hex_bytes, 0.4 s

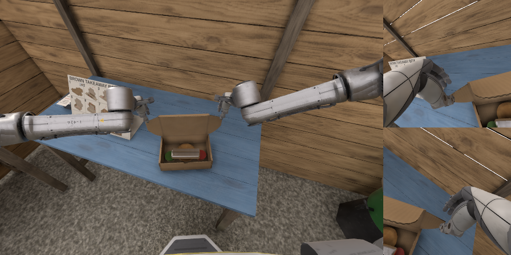R 140 523 529, -17 98 2, 11 0 99, 32, tips 15 27 134, 25 74 136, 6 74 136, -11 75 131. L -207 521 505, 16 99 5, 30 0 -96, 31, tips 15 -27 134, 25 -75 136, 7 -74 136, -12 -75 131. Base. Camera 763, 0 76 64, 100 0 0

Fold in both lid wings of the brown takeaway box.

8027EE9A38067FF7EDB238008008008008008008008008008008008007F38169A6800800800B2B800800800800800800800800800800800800800800800
